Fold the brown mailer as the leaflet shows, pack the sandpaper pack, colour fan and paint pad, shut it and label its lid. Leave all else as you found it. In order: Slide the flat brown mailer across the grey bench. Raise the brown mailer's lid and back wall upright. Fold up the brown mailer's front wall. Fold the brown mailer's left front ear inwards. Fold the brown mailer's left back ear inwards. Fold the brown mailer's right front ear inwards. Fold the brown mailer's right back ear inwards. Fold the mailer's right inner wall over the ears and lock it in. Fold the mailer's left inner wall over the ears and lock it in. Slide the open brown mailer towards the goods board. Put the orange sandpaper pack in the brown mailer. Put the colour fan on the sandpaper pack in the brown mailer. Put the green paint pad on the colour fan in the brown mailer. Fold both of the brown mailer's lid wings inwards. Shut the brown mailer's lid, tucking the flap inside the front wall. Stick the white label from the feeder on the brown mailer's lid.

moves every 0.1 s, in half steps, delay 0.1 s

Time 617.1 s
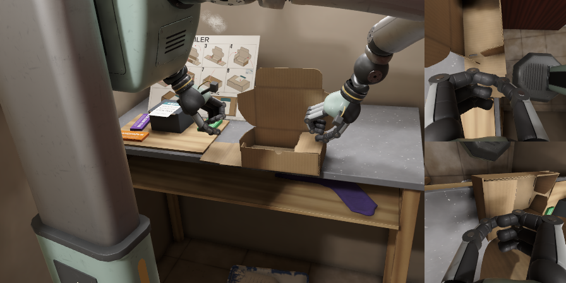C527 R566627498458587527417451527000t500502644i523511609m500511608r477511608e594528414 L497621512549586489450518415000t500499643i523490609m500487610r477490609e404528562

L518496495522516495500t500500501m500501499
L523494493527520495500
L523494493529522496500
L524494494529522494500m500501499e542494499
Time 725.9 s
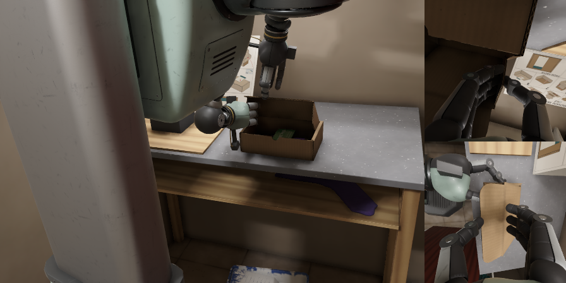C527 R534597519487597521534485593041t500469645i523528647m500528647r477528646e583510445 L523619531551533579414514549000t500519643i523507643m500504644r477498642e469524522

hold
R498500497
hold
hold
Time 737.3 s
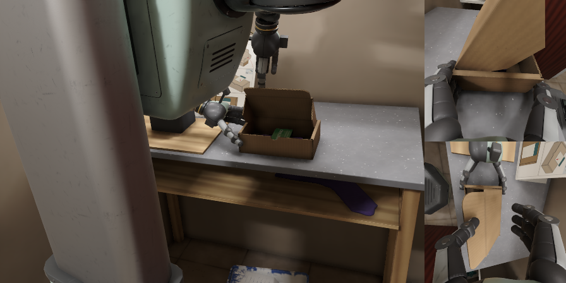C527 R533593530495596529527473592060t500461645i523538647m500538647r477537646e576506450 L521636538582547466461501408126t500579643i523427646m500429645r477429646e418545523

R485552455t500499500
R485554460
R487560463
R488562468t500498500
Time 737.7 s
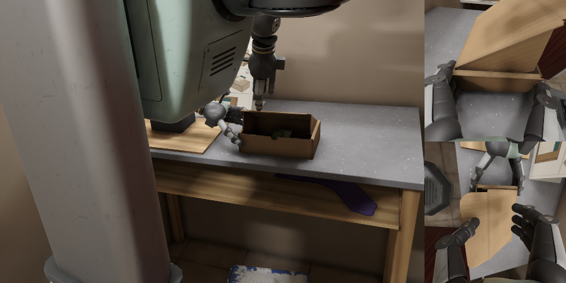C527 R529605522496596529527473592059t500462645i523538647m500538647r477537646e579513448 L521636538582547466461501408126t500579643i523427646m500429645r477429646e417545523

R490556476502500499500
R493550481t500497500e498528497 Li500507503m500519505r500520504
R496544486504500500500e500524496
R497540488508500498500e500524496
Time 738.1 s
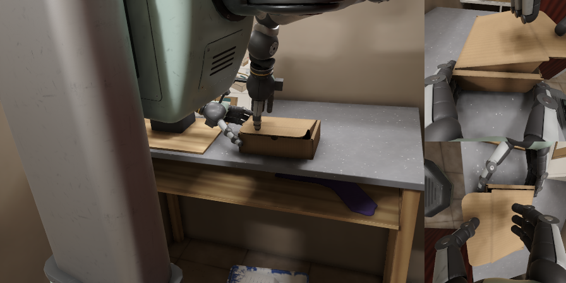C527 R528617517496595530527472592059t500461645i523538647m500538647r477537646e579521447 L521636538582547466461501408126t500579643i523426646m500429645r477429646e417545523

R498534489510500497500
R499528494513500495500t500497500
R501524497521500492500
R502520499529500490500t500498501
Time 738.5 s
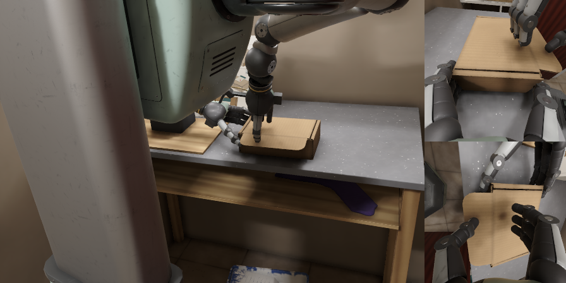C527 R527625516500592538526463589061t500460645i523538647m500538647r477537646e580526446 L520636538582547466461501408126t500579643i523426646m500429646r477429646e417545523

R504518502526500489500
R507514508523500491500
R507510508
Li500507502m500520504r500521504
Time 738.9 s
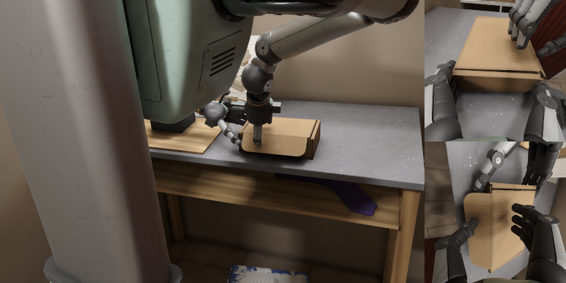C527 R527627517505585553523447582062t500459645i523538647m500538647r477537646e581530443 L520636537582547466461501408126t500578643i523425646m500429645r477429646e417545523

R504504502
Rt500500501
Rt500498500i500503500m500502500r500503500 Lt500466509i500508503m500522505r500523505
R502502511498500501500t500495500i500505500m500505500r500505500e490492511 Lt500463509i500509503m500524505r500525505
R501500521492500502500t500494500e483496515
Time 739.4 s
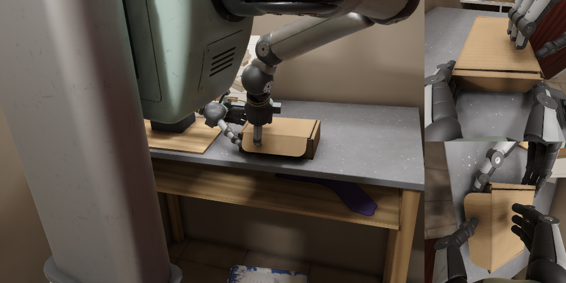C527 R527627517505585552523448582062t500459645i523539647m500539647r477539646e581530443 L520636537581547466461501408126t500578643i523426646m500429645r477429646e417546523

R497500525490500503500t500494500e480498517
R495502526491500505500
R496502524494500506500 Li500508503r500526505
R498500520498502504500t500504501 Lm500525505
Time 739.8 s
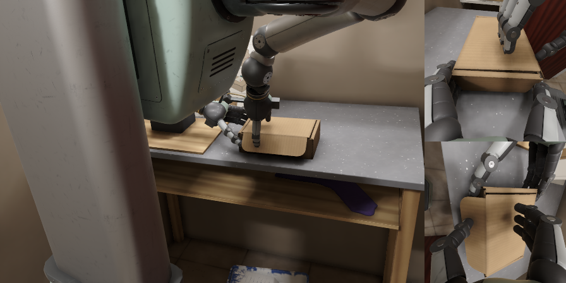C527 R527628522502590544523456587077t500449644i523542647m500543647r477542646e578528447 L520636538581547466461501408126t500578643i523427646m500429645r477429646e417545523

R500498516t500507501
R502496515t500509501
R501492513507502500500t500511501
R501488513509502499500t500513501
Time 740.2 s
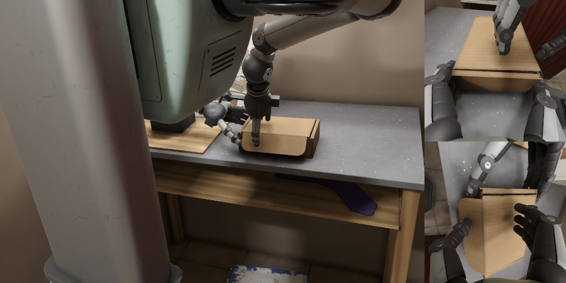C527 R527628523502591542524459588079t500446644i523542647m500543646r477542646e576528448 L520636538582547466461501408126t500577644i523426645m500428645r477428646e417545523

R504484511511502498500t500515501
R506480510t500516501
R506476510508500498500t500516500
R506472510510500497500t500516500 Lt500465508i500508503m500527506r500528505
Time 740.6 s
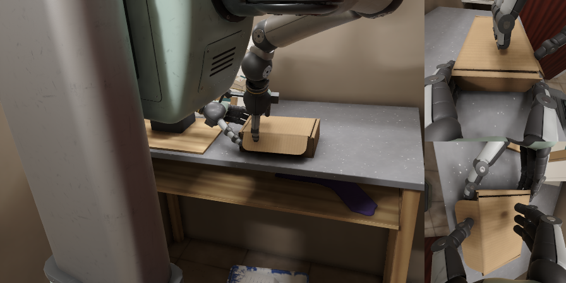C527 R527624525502589546524455586074t500451645i523542647m500543646r477542646e577527447 L520636539582547467462501408126t500577644i523426645m500428645r477428645e417545523

R505472509
R505474509508502498500t500511499
R503476505e502482503
R503476505506500499500t500504499e499486503
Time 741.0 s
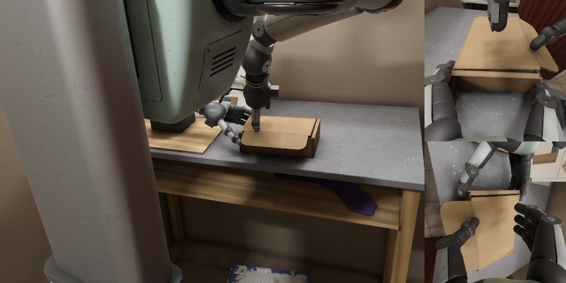C527 R527619526504587549523451584065t500461645i523542647m500543646r477542646e578525447 L521636538582547467462501408126t500577644i523426645m500428645r477428646e417545523

Rt500503499e500496500
Rt500503500
R503496501t500502500
Rt500501500
R502494499 Lt500466508i500507503m500529506r500529505
R501484495502498499500t500501500
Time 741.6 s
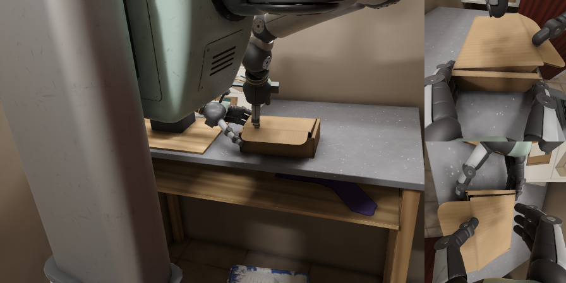C527 R528617527504586551523450583066t500459645i523542647m500543646r477542646e579523447 L521636538582547467462501408126t500577644i523426645m500428645r477428646e417545523

R498470489500494500500t500499500
R496454486498494501500
R496440486494498501500t500496500e508462502
R497434488490500503500e499456505
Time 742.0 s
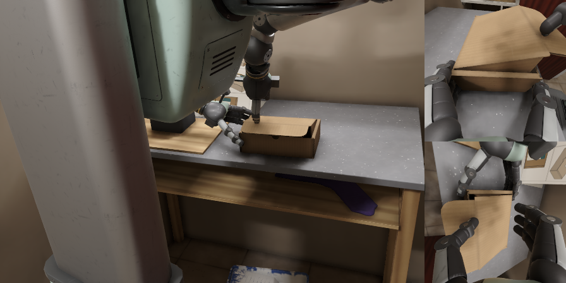C527 R527611525503586550521450584066t500459645i523542647m500543646r477542646e581520446 L521636538582547466462501408126t500577644i523425645m500428645r477428646e417545523

R495436487490500503500t500497500
R494444478492500502500
R490458468492500502500
R489480467
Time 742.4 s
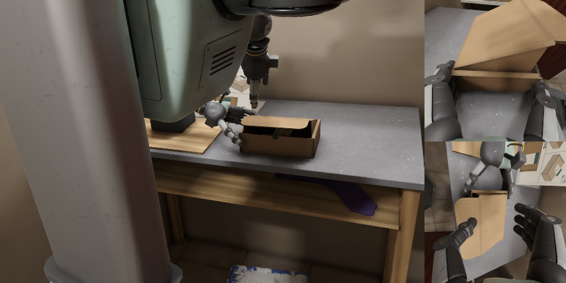C527 R526598522501589545521456587069t500456645i523542647m500543646r477542646e582511446 L521636538582547466461501408126t500577644i523425645m500428645r477428646e417545523

R489500469
R495506480
hold
Lt500467508i500507502r500530505
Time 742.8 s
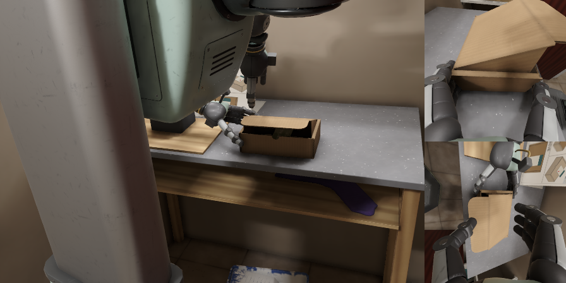C527 R524596516500590543522458588069t500456645i523542647m500543646r477542646e583511446 L521636538582547466461501408126t500577644i523425645m500428645r477428646e417545523

hold
R500502496498500501500
R497520488492502502500
R496540481487502505500e491518505
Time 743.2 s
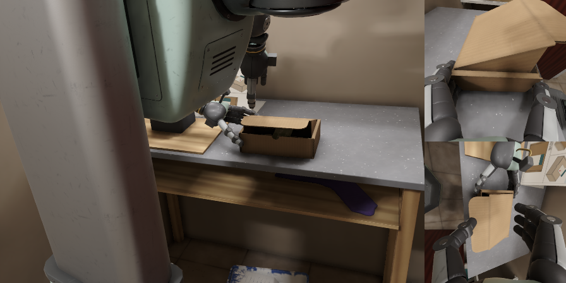C527 R524597516500591542522459589069t500456645i523542647m500543646r477542646e583511446 L521636538582547466461501408126t500577644i523426645m500428645r477428646e417545523

R494552482482500509500
R496556486479500508500
R499548491482500506500
R502536499487500505500
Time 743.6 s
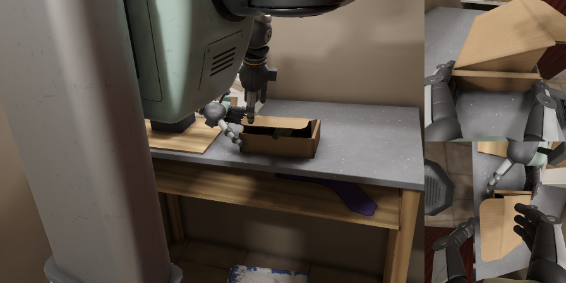C527 R523609513495596529524473593069t500456645i523542647m500543646r477542646e580516447 L521636538582547466461501408126t500577644i523426645m500428645r477428646e417545523

R503518505
R505508509498500501500 Lt500468508i500505502m500530505
R505500509
R505500509
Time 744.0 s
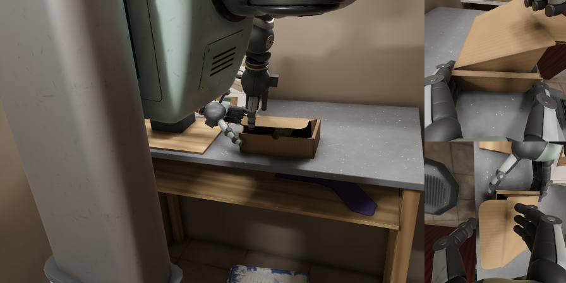C527 R524613515493597524525478594069t500456645i523542647m500543646r477542646e578519448 L521636538582547466461501408126t500577644i523426645m500428645r477428646e417545523

R503502510502500499500
R503504510505500497500
R504504511510500497500
R506502510512500497500
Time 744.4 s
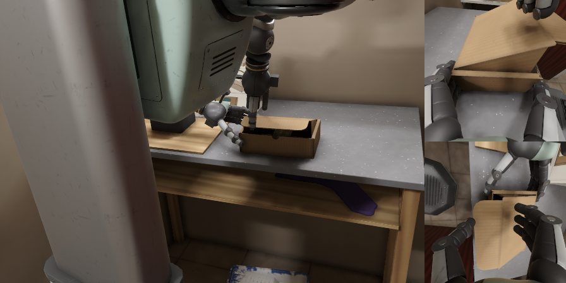C527 R524614517494596526525476594073t500453645i523542647m500543646r477542646e577520449 L521636538582547466461501408126t500578644i523426645m500428645r477429646e417545523

R506504510516500495500t500503500
R505504509518500494500t500503500e504504495
R505502509519500493500t500505500e509498495
R506502510519500493500t500507500e504506495
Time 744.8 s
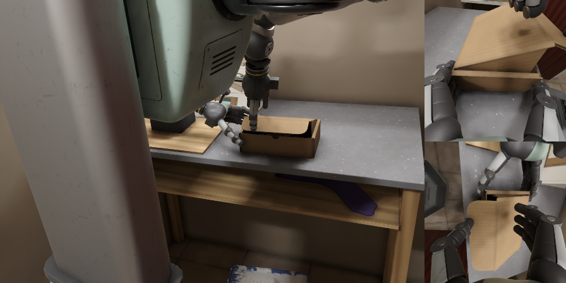C527 R525615519498593536523465591075t500450645i523542647m500543646r477542646e579520448 L521636538582547467462501408126t500577644i523426645m500428645r477429646e417545523

R505502513518500494500t500509500e504510495
R506502515514502496500t500511500
R505502509508502498500t500512500
R503498505t500513500
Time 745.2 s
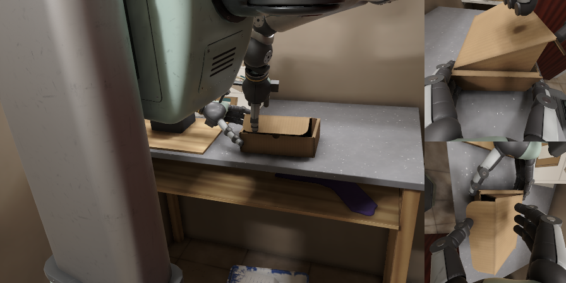C527 R526616522501589545522456587075t500450644i523542647m500543646r477542646e580521447 L521636538582547467462501407126t500577644i523426645m500428645r477429646e417545523

Rt500513500
Rt500512500
Rt500511500
Lt500469508i500504502m500531506r500531505
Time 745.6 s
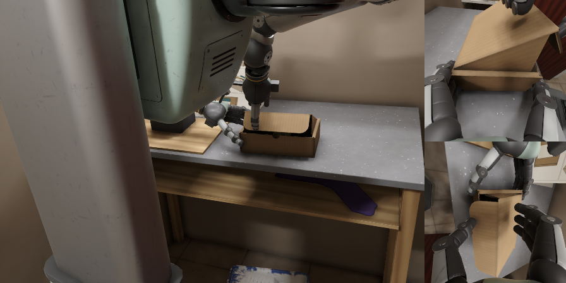C527 R526616522501589545522456587070t500456645i523542647m500543646r477542646e580521447 L521636538582547467462501408126t500577644i523426645m500428645r477429646e417545523

hold
hold
hold
Rt500506500
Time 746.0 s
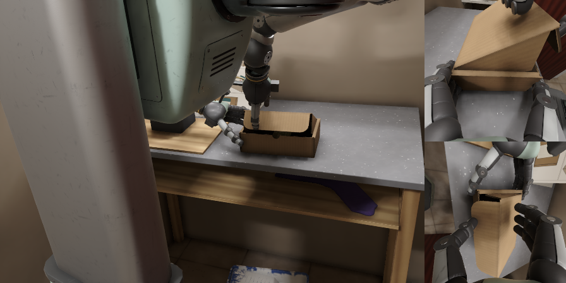C527 R526616522501589545522456587067t500458645i523542647m500543646r477542646e580521447 L520636538582547467462501408126t500577644i523425645m500428645r477429646e417545523

Rt500505500
R500496500512498497500t500504500
R499494498525496492500
R500494496531498489500t500504500
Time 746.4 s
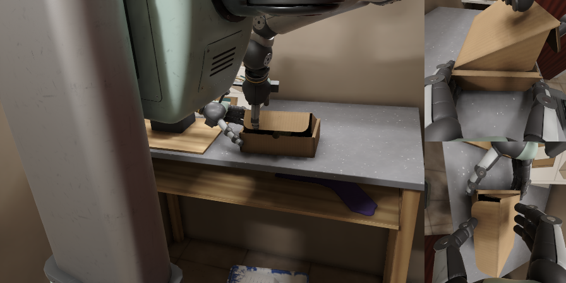C527 R526615522502587550520451585068t500458645i523542647m500543646r477542646e580522446 L520636538582547467462501408126t500578644i523425645m500428645r477429646e417545523

R500492496533500489500t500503500
R501494497532500490500e505504492
R500496500529500490500t500502500
R500496504525500492500
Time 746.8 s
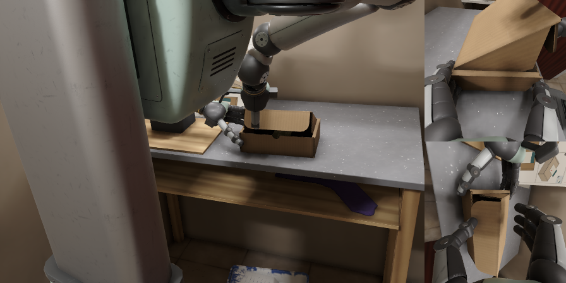C527 R526614522508573568515432572068t500458645i523542647m500543646r477542646e583523443 L520636538582547467462501408126t500577644i523425645m500428645r477429646e417545523

R504498507522500494500t500502500
R506500510516500495500t500502500
R506500515510500497500t500501500
R507500519502500499500
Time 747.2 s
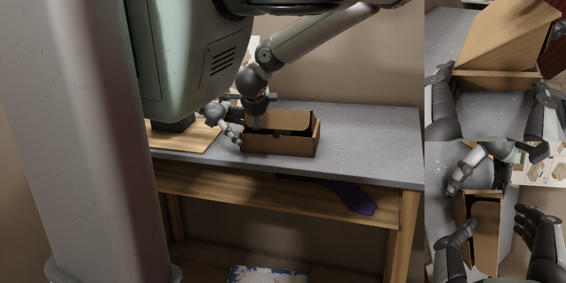C527 R527614524512564576512423563069t500457645i523542647m500543646r477542646e582523444 L520636538582547467462501408126t500578644i523425645m500429645r477429646e417545523

R509502523495500503500
R510504524485500506500
R510502524479500508500t500501500e493504504
R509502523476500510500e489498509 Lt500470508m500532506r500531505
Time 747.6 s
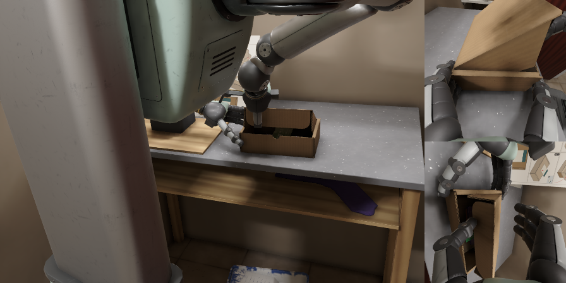C527 R529616528510570571514429569069t500456645i523542647m500543646r477542646e582524444 L520636538582547467462501408126t500578644i523425645m500429645r477429646e417545523

R509502523476500510500e485492514
R506500515482500506500e486498511
Re494498506
R502498499
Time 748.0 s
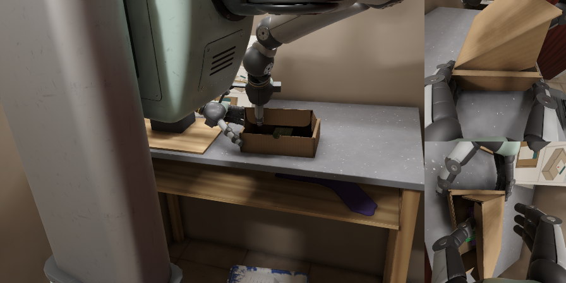C527 R530616532506580559517441579070t500455645i523542647m500543646r477542646e580523446 L520636538582547467462501408126t500578644i523426645m500429646r477429646e417545523

hold
hold
R502502499491500505500
R501506497477500509500
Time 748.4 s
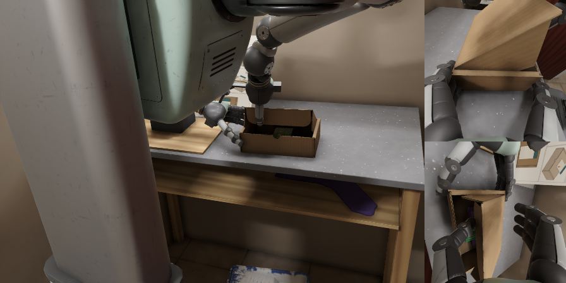C527 R530617532505581559517441579070t500455645i523542647m500543646r477542646e580523446 L520636538582547467462501408126t500578644i523426646m500429646r477430646e417545523

R500510496470502509500
R499512494470504509500
R497512495470504509500
R500512496469504507500
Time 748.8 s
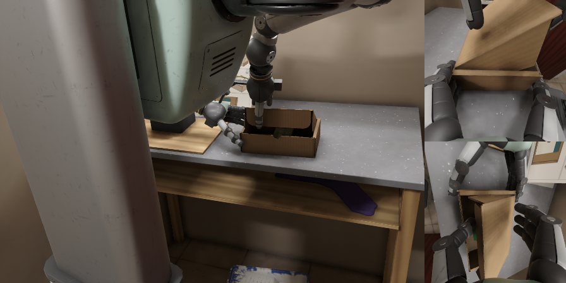C527 R530620531500592540522461589070t500455645i523542647m500543646r477542646e576523449 L520636538582547467462501408126t500578644i523426646m500429646r477430646e417545523

R501510495473506505500
R501508495477506504500
R501506495481504504500
R500502493483504503500 Lt500475502i500519504m500509499r500507499
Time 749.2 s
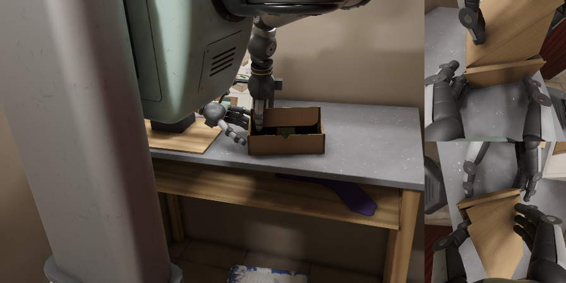C527 R530622530498598522526480594071t500455645i523542647m500543646r477542646e567524454 L520636538582547467462501408091t500557650i523429647m500449651r477451650e417545523

R499502487486504504500 Lt500482499i500520503m500503498
R496500486492502502500t500503500 Lt500485498i500518502m500503498r500500498
Rr500500501 Lt500490496i500511499m500506498r500503498
Rr500497501 Lt500497496i500506498r500504498
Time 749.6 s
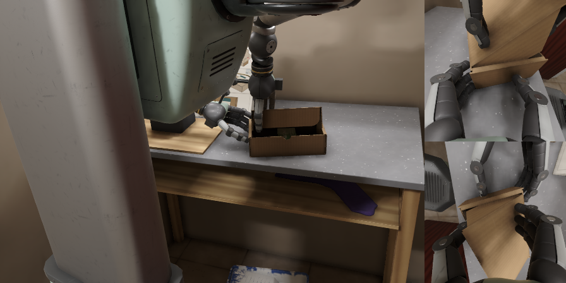C527 R530623528496599514528488595071t500455645i523542647m500543646r477546646e563524456 L520636537581547466461500408070t500540650i523448650m500452649r477455649e417545523

Lt500503496i500504498m500505498
R500498496r500496500 L500498496t500506497i500504498m500506499r500503499
R499498491497500502500t500504500r500496500 L498498497t500497497i500513498m500515499r500513499
R498500480493502504500r500495500 Lt500506498i500505498m500500499r500498499
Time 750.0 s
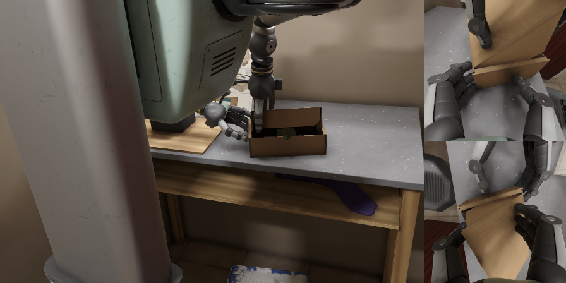C527 R530623527496599513528488595071t500455645i523542647m500543646r477545646e563524456 L521636538581547466461500408068t500541646i523452647m500456647r477458647e417546523

R498504469492504502500 Lt500509499i500499499m500494499r500492500
R500506472494504501500 Lt500513500i500490500m500485499r500485500
Rr500492501 Lt500514500i500487500m500486500r500486500
R502504492t500504500m500499500r500490501 Lt500513500i500487500m500488500r500487500
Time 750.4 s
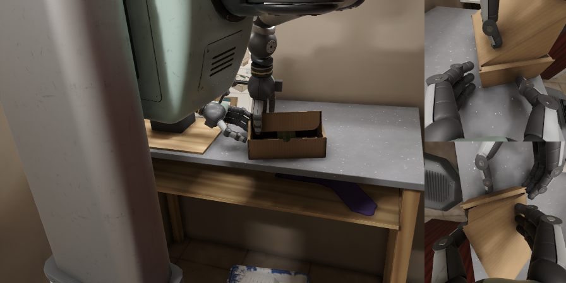C527 R529623524496599510529491595072t500455645i523542647m500544646r477548646e564524455 L520636537581547466461500408080t500549645i523452646m500451646r477452647e417546523

Ri500499500r500496501 Lt500514500i500488500m500489500r500488500
R501498497500500500500t500506499i500497500m500497500 Lt500511500i500491500m500492500r500491500
hold
Rm500496500
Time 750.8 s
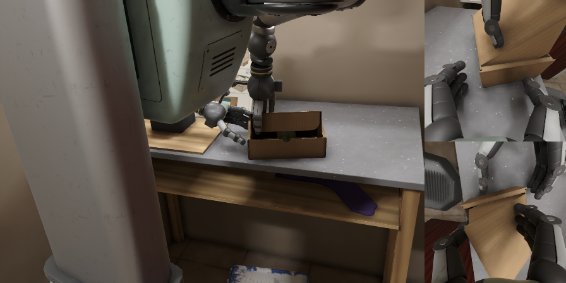C527 R529623523496599511529491595070t500456645i523541647m500544646r477548647e565524455 L520636538582547466461500408106t500563646i523438647m500439647r477439647e417546523

Rt500505500i500498500r500495500 Lt500501500m500499500
hold
hold
R502504492497502502500t500503500m500498500r500497500
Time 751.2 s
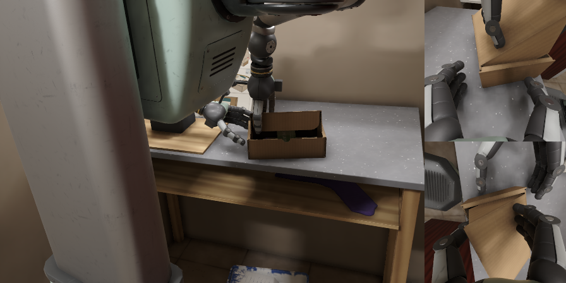C527 R529623524496599511529491595069t500457645i523539647m500543647r477548647e565524455 L520636538582547466461500408109t500565645i523437647m500437647r477438647e417546523

R501508486494502501500t500502500i500501500
R500514472493502500500t500501500m500498500r500497500
R497514460493502500500m500498500
R499514459
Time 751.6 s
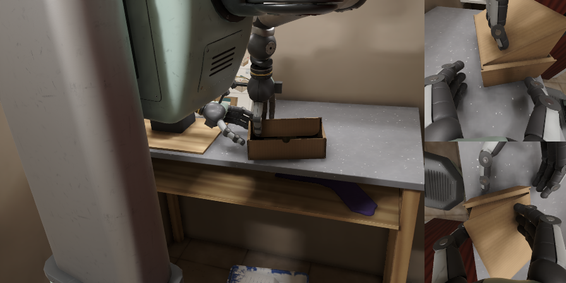C527 R529624521496600509530493595072t500456645i523542647m500546646r477550646e565525455 L520636538582547466461500408109t500565645i523437647m500437647r477438647e417546523

R496516463t500505499i500497500m500494500r500493500
R497516472t500509499i500495500m500492500r500491500
R498516480t500510499i500494500
R499514487t500511499i500493500m500490500r500489501
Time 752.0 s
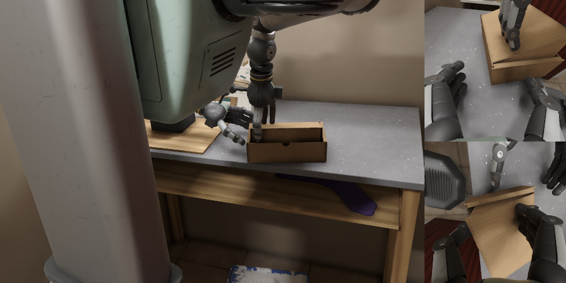C527 R528625516497599510530492595075t500455645i523544646m500548646r477552646e569526453 L520636537582547466461500408109t500565645i523437647m500437647r477438647e417546523

Rt500511499i500492500
Rt500512499m500489500r500488501
R499514487491500501500t500512499i500491500 L501498497
Rt500510499i500492500
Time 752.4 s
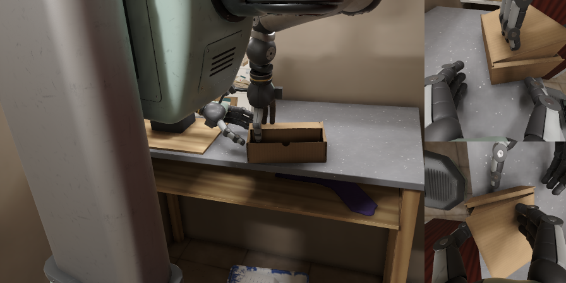C527 R528625516497599510530491595073t500458645i523544646m500548646r477552646e570526452 L520636537582547466461500408109t500565645i523437647m500437647r477438647e417546523

Rt500509499m500490500r500489500
R500512488t500507499i500492500 Lt500501500i500499500m500499500r500499500
R500510488i500493500r500490500 L497496499t500504500i500496500m500496500r500495500
R500508488t500506500m500491501r500490501 L491492501t500507500i500492500m500492500r500492500
R499506498490506503500r500491501 L488490503t500510500i500493501r500490500
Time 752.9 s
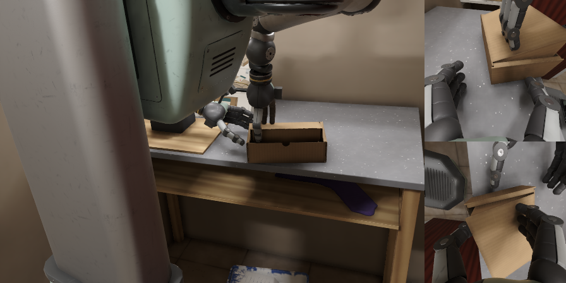C527 R528625516498599510530491595073t500458645i523544646m500548646r477552646e569526452 L520636538582547466461500408114t500567645i523435647m500435647r477435647e417546523

R499506510490514503500 L486490504t500511498i500489498m500489498r500489498
R501508521492518502500r500491501 L486490504t500510496i500489496m500489496r500489496
R502508527494520501500t500510499i500494500m500491500r500491501 L487492505t500512494i500488494m500487494r500489494
R505510527495522503500i500494500r500491501 L489492504t500514491i500488492m500488492r500489492
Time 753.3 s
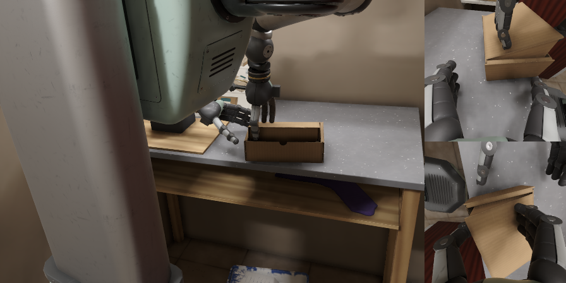C527 R527625519498600509539492592073t500456645i523542646m500546646r477550646e566527454 L516634539582547466461501408126t500578644i523422644m500422644r477422645e414544523

R504510526495520503500t500511499m500491500 L490492503t500514490i500488491m500488491r500488491
R504508523495520503500 L494494501i500491493m500491493
R503508524495520503500m500492500 Lm500494496
R502504515495514503500t500510499
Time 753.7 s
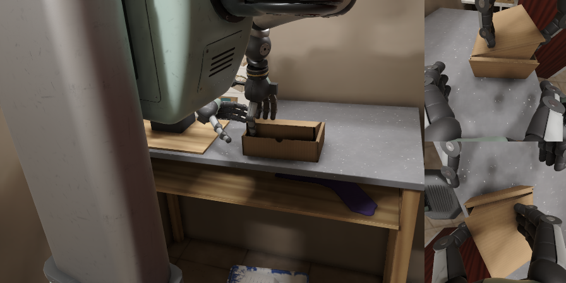C527 R528625526500600510552492585072t500456645i523541646m500546646r477550646e559527457 L515633540582547466461501408126t500591635i523410636m500410636r477410636e412543523

R501498502t500509499i500495500
R499490491i500496500m500493500r500492500
R499480482t500507499m500494500r500493500 L501496497
R498472473t500503500i500499500m500497500r500496500
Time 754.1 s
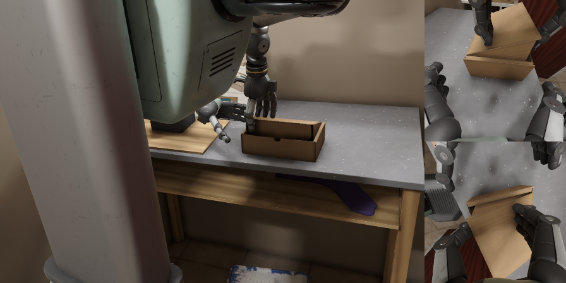C527 R527623527499600508555493583067t500459645i523539646m500543646r477547647e557527458 L515633540581547466461500408126t500593633i523409635m500408635r477408635e412543523

R499466468497498502500t500503500i500499500m500496500r500495500e525480495
R509466464495490503500i500499500e530476491
R523468461493482504500t500496500i500504500m500501500
R530474464493478504500t500494500i500505500m500504500r500500501
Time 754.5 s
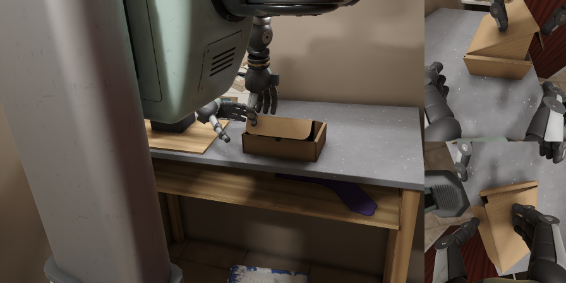C527 R529616521498600506551496586060t500462645i523538646m500539646r477543646e563523456 L514632540582547466461500408126t500593633i523409635m500408635r477408635e412543523

R522484475495484503500m500504500r500501500
R508492490
hold
hold
